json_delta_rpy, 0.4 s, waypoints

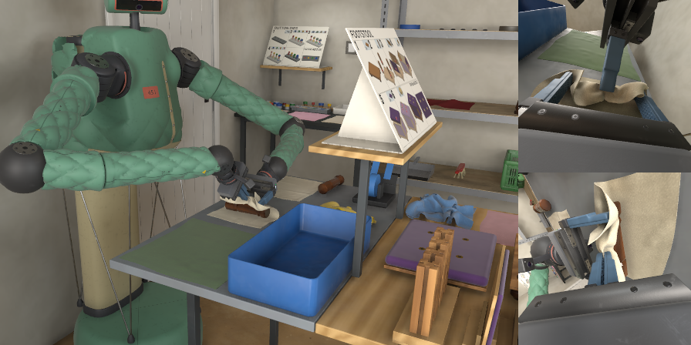R 581 -123 865, 2 70 -71, -2 -71 -70, 2. L 582 -127 851, -3 -97 -26, -100 3 0, 110. Base. Camera 1311 -1423 1385, -44 85 -28, 88 47 2

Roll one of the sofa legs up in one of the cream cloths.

{"right": {"position": {"x": -0.5, "y": -22.6, "z": -8.8}, "grip": 0.00}, "left": {"position": {"x": -0.1, "y": -0.1, "z": 0.1}}, "base": {"forward": 0.0, "left": -0.1, "turn_left": 0.0}}
